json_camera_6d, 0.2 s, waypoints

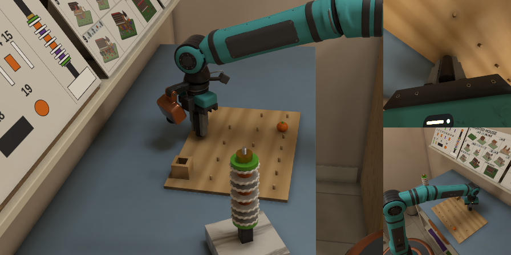R 22 3 1354, 7 85 52, 65 36 -67, 26. Camera 1564, -7 -85 -52
{"arm": {"position": [0.022, 0.003, 1.354], "rotation": [0.761, -0.382, 0.525, 0.646, 0.361, -0.673], "gripper": 0.026}}

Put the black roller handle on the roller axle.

{"arm": {"position": [0.023, -0.022, 1.315], "rotation": [0.707, -0.409, 0.577, 0.704, 0.329, -0.630], "gripper": 0.000}}
